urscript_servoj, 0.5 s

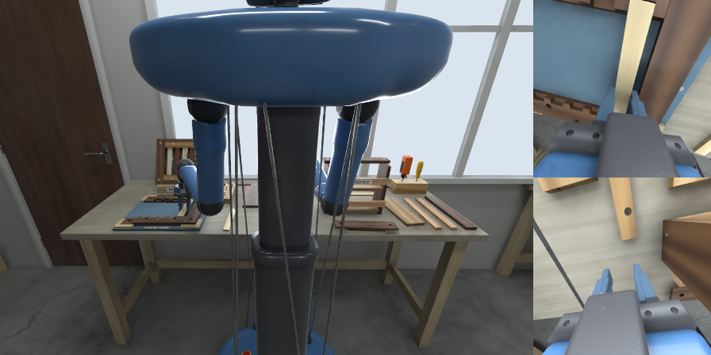R joints -10 4 108 0 -113 11, 445 -148 81, 0 0 -100, 0 -100 0, 40. L joints 32 6 99 -8 -101 -35, 407 459 43, -1 15 -99, -1 -99 -15, 27. Torso joints 750. Base. Camera -650 45 648, 92 0 -38, 0 -100 0
servoj([-0.1829, 0.0748, 1.8923, 0.0017, -1.9662, 0.1843]) # right
rq_move(148) # right
servoj([0.5671, 0.1024, 1.7311, -0.1339, -1.7581, -0.6043]) # left
rq_move(182) # left
set_torso([0.750])
set_base([0.000, 0.000, 0.0000])

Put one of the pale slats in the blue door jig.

servoj([0.6416, 0.1577, 1.6490, -0.0019, -1.8153, -0.6500]) # left
rq_move(255) # left
